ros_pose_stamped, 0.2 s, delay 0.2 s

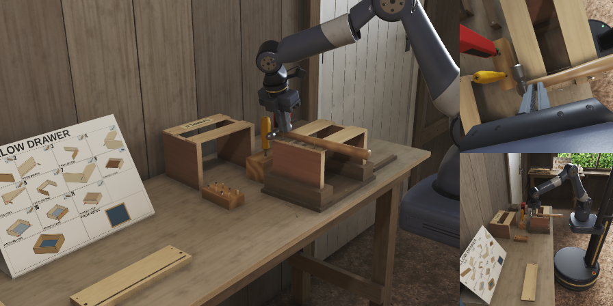R 533 145 205, 2 -30 -95, -100 1 -3, 8. Base. Camera -401 1343 714, 65 -67 -36, -73 -68 -3
pose: {position: {x: 0.5330, y: 0.1451, z: 0.2051}, orientation: {x: 0.695, y: -0.703, z: 0.117, w: 0.099}}
gripper: {position: 0.0080}
base: {forward: 0.0000, left: 0.0000, turn_left: 0.000}

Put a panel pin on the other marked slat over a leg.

pose: {position: {x: 0.5326, y: 0.1439, z: 0.2138}, orientation: {x: 0.698, y: -0.706, z: 0.090, w: 0.075}}
gripper: {position: 0.0013}
base: {forward: 0.0000, left: 0.0001, turn_left: 0.000}
